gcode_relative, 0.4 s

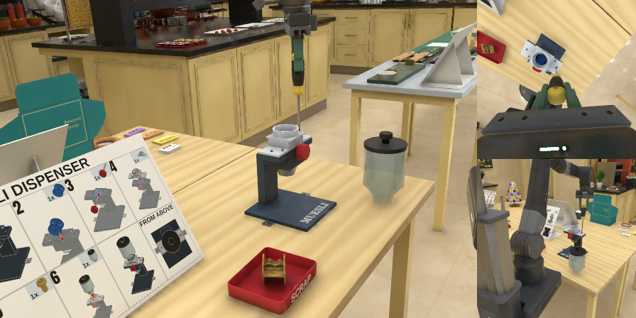R 569 -102 1118, 0 0 -100, 37 -93 0, 31. Base. Camera 281 1008 1325, 35 -86 -36, -93 -36 -6

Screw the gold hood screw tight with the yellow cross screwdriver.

G91 G1 X-0.2 Y-1.0 Z-0.1 A0.3 B0.2 C-51.6 S0.4
